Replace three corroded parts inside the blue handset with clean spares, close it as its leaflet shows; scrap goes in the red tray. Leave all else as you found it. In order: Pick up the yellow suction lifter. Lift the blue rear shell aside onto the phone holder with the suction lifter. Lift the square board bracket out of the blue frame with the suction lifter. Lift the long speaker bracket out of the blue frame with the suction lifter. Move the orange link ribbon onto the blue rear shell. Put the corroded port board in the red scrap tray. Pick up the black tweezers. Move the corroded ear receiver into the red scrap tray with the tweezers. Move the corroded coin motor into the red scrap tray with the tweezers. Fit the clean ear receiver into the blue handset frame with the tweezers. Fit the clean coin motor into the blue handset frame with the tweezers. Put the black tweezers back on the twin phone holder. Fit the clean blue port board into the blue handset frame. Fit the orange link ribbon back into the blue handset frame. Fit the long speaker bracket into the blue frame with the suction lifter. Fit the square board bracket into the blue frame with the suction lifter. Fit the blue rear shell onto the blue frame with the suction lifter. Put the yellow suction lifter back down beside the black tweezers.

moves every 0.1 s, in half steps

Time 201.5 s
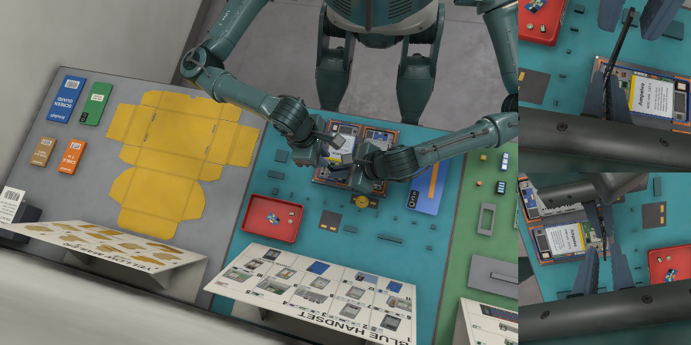C567 R484758351524597492479497402016e417725403 L488778350433571521530500596006e596745365

R485508511495470502500 L487506510
R495504502496484502500 L497504503
L498500501
hold
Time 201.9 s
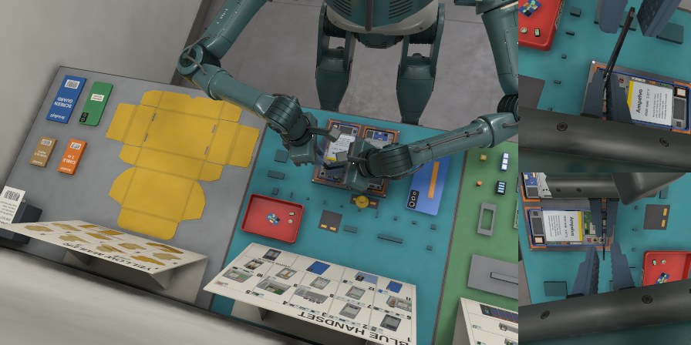C567 R482758352524597493492494400016e415726405 L487779351433571521530500596006e594745365

hold
hold
R501504502506524499500 L500504500500502500500
R501508502512544497500 L501508502
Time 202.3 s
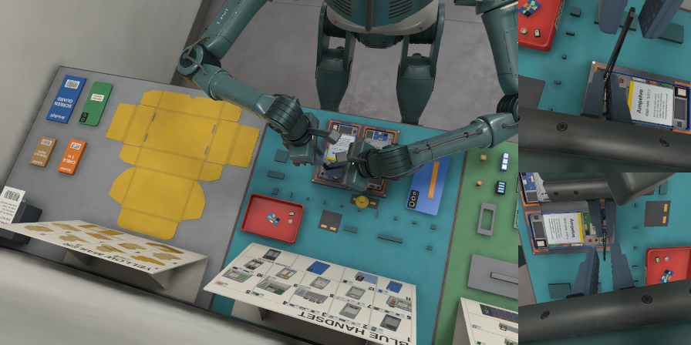C567 R482759352524597493482497402016e415726404 L486780351433571521530500595006e594746365

R501510502510536498500 L501510502e502498499
R500510500 L502508499
R500508500 L501506497
R500506500 L500506500
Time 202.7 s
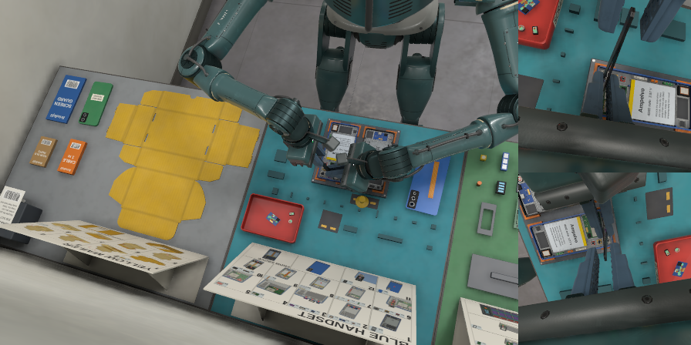C567 R482761352524597493471500404016e415727405 L487781351433571521530500595006e594745365

L500504500
hold
hold
R500502500 L500506500
hold
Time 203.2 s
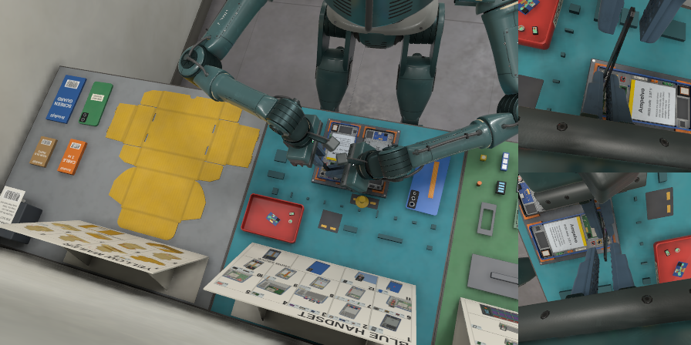C567 R482761352524597493471500404016e415727405 L487781351433571521530500595006e594746365

hold
hold
R499498498 L500502500
R500494500500502500500 L500500500500500500500
R500494500 L501498502
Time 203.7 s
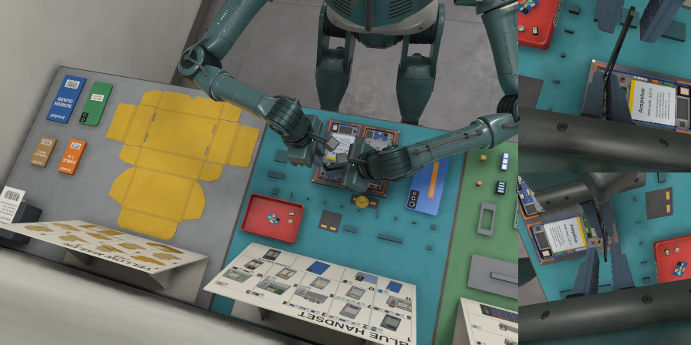C567 R482761352524597493470500404016e415727405 L487781351433571521530500595006e594746365

R500496500
R500498500 L500498500
hold
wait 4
R500504500 L500504500
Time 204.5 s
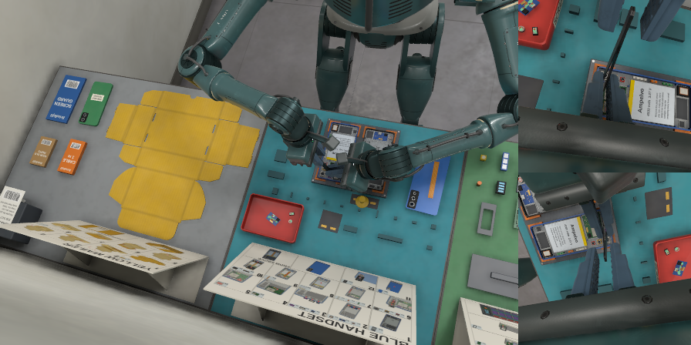C567 R482760352524597493470500404016e415727405 L487781351433571521530500595006e594746365

R500506500 L500506500
R500506500 L500506500
hold
hold
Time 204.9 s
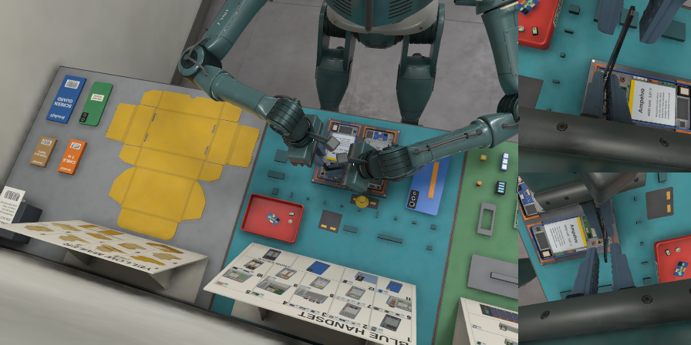C567 R482761352524597493470500404016e415727405 L487781351433571521530500595006e594746365

hold
R499498498500500504500 L500502500
R499498498501500506500 L500500500
hold
hold
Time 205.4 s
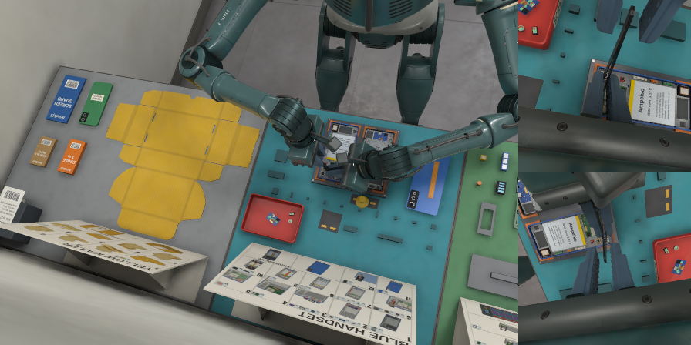C567 R482761352521597493470500404016e416726404 L487781351433571521530500595006e594746365

hold
R500498500500500500484
hold
hold
hold
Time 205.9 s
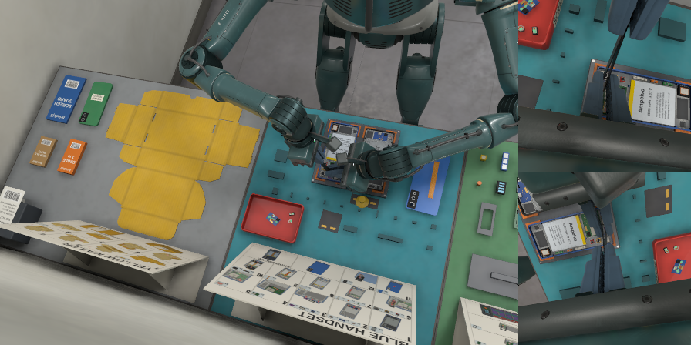C567 R482761352521598493470500404002e416726404 L487781351433571521530500595006e594746365

hold
hold
hold
hold
L501500502500500500509
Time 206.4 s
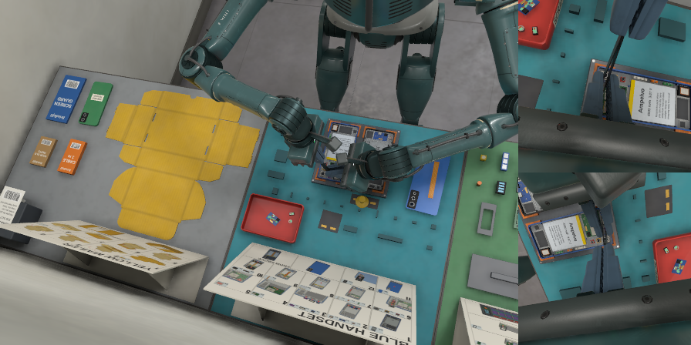C567 R482761352521598493470500404001e416726404 L487781351433571521530500595008e594746365

hold
hold
hold
hold
